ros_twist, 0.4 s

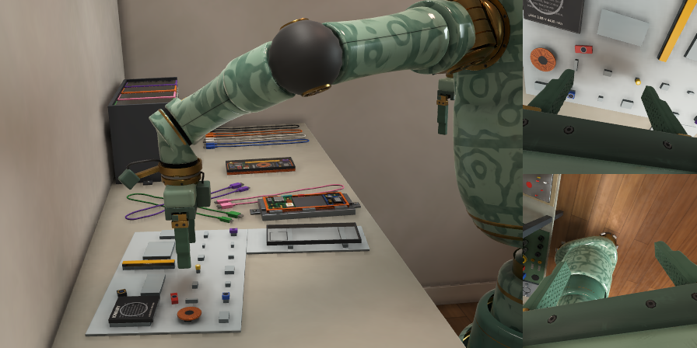R 379 -254 890, -1 0 -100, 0 -100 0, 110. L 340 584 838, 0 -1 -100, 78 -63 1, 88. Base. Camera -504 1121 1285, 73 -61 -31, -65 -76 -3

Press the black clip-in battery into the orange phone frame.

right_twist: {linear: {x: 0.000, y: 0.000, z: 0.000}, angular: {x: 0.00, y: 0.00, z: 0.00}}
right_gripper: {position: 0.110}
left_twist: {linear: {x: -0.034, y: 0.208, z: -0.034}, angular: {x: 0.02, y: 0.00, z: -0.02}}
left_gripper: {position: 0.088}
cmd_vel: {linear: {x: 0.000, y: 0.000}, angular: {z: 0.000}}
